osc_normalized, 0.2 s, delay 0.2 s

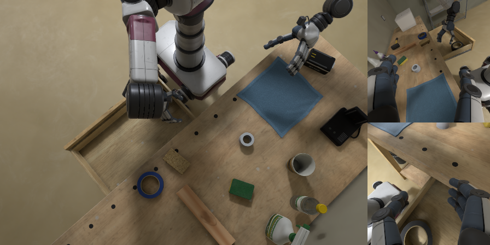R 310 -324 191, 59 44 -68, 62 -78 3, 87, tips 0 -55 146, 23 50 147, 0 50 147, -23 49 147. L 462 48 435, -5 -89 -46, -87 26 -42, 126, tips 0 76 145, 23 -74 147, 0 -74 147, -23 -74 147. Camera 554 -487 1306, -16 13 -98, 66 75 -1

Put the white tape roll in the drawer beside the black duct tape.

[0.242, 0.088, 0.060, -0.027, 0.012, -0.225, -0.33, 0.000, -0.041, -0.004, 0.000, 0.024, 0.000, 0.000, 0.030, 0.000, 0.000, 0.028, 0.000, 0.000, 0.000, 0.000, 0.000, 0.000, 0.000, -1.00, 0.000, 0.000, 0.000, 0.000, 0.000, 0.000, 0.000, 0.000, 0.000, 0.000, 0.000, 0.000]
